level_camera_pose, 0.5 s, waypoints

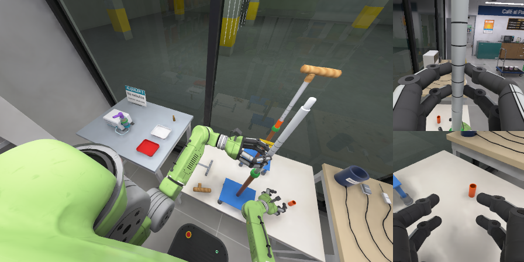R 454 816 200, 81 50 31, 36 0 -93, 51, tips 19 -34 147, 18 33 147, -18 34 147, -18 -34 147. L 253 421 245, 91 -1 -42, -42 -1 -91, 12, tips 18 13 146, 18 -15 146, -18 -15 146, -18 13 146. Base. Camera 1674, 0 75 66, 100 0 0
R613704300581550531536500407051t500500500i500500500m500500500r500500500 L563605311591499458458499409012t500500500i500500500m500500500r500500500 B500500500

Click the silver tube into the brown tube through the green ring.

R614704300580550531536500407052m500501500 L563607311591500458458499409000t500477488i500534480m500534480r500467481
